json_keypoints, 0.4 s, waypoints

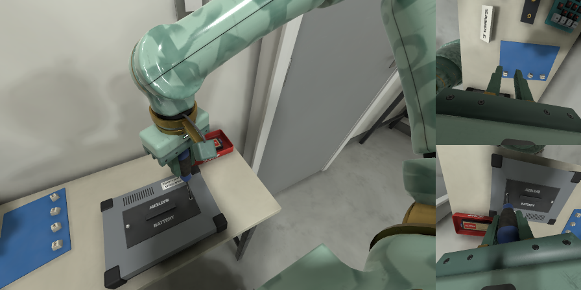R 400 -71 203, 6 3 -100, -39 92 1, 29. L 444 364 169, 1 -2 -100, 100 0 1, 24. Base. Camera 166 -36 504, 61 -31 -73, -45 -89 0
{"right": {"points": [393.2, -75.3, 323.1, 409.7, -94.1, 203.2, 390.6, -48.7, 203.6]}, "left": {"points": [442.9, 365.7, 289.2, 465.7, 363.8, 169.4, 421.9, 363.6, 169.0]}, "base": [0.0, 0.0, 0.000]}

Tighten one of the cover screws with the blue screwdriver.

{"right": {"points": [398.1, -77.3, 323.1, 410.1, -72.3, 203.4, 390.1, -67.8, 203.3]}, "left": {"points": [443.1, 365.9, 288.8, 465.9, 364.0, 169.0, 422.1, 363.9, 168.7]}, "base": [-0.1, 0.1, 0.000]}
